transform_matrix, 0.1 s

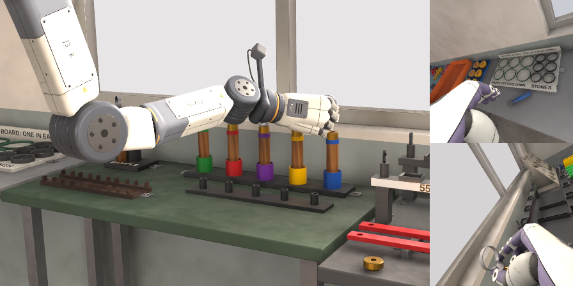R 325 -801 970, 67 -65 -36, -69 -72 3, 3, tips 15 33 124, 16 57 126, 7 44 68, -10 41 61, -22 41 55. L 610 -5 1147, 0 0 -100, -100 0 0, 96, tips 15 12 123, 21 -106 124, 4 -106 125, -13 -107 122, -28 -104 102. Base. Camera -955 -277 1220, 95 -21 -22, -23 -97 -3
right matrix: 0.278 -0.689 0.670 0.325 -0.227 -0.724 -0.651 -0.801 0.933 0.029 -0.358 0.970; gripper: 0.003; thumb: 0.015 0.033 0.124; index: 0.016 0.057 0.126; middle: 0.007 0.044 0.068; ring: -0.010 0.041 0.061; little: -0.022 0.041 0.055
left matrix: -0.001 -1.000 0.000 0.610 -1.000 0.001 0.000 -0.005 0.000 0.000 -1.000 1.147; gripper: 0.096; thumb: 0.015 0.012 0.123; index: 0.021 -0.106 0.124; middle: 0.004 -0.106 0.125; ring: -0.013 -0.107 0.122; little: -0.028 -0.104 0.102
base: 0.000 0.000 0.000

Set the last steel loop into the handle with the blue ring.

right matrix: 0.210 -0.708 0.674 0.328 -0.211 -0.706 -0.676 -0.811 0.955 -0.001 -0.298 0.969; gripper: 0.000; thumb: 0.016 0.038 0.123; index: 0.017 0.052 0.124; little: -0.021 0.041 0.055
left matrix: -0.001 -1.000 0.000 0.609 -1.000 0.001 -0.001 -0.005 0.001 0.000 -1.000 1.147
